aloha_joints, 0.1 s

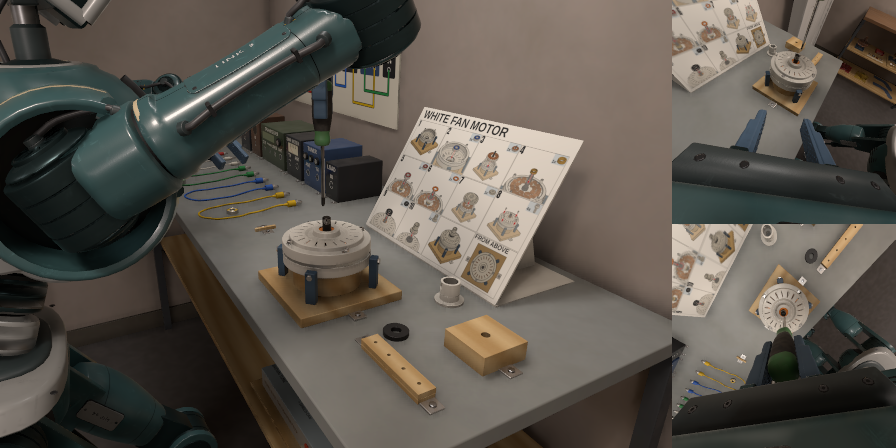R joints 120 15 -86 86 -62 103 -66, 407 -15 317, 1 0 -100, -62 -78 -1, 29. L joints 93 104 -90 137 -50 48 -48, 325 230 193, 33 -77 -55, -92 -40 1, 48. Torso joints 323. Base. Camera 50 -731 436, 44 82 -36, 88 -47 0
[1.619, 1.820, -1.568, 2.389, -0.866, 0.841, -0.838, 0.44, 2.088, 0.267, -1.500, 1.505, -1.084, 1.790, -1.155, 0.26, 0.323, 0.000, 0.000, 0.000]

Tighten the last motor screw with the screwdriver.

[1.619, 1.820, -1.567, 2.389, -0.866, 0.841, -0.836, 0.44, 2.076, 0.283, -1.450, 1.597, -1.072, 1.793, -1.545, 0.01, 0.322, 0.000, 0.000, 0.000]
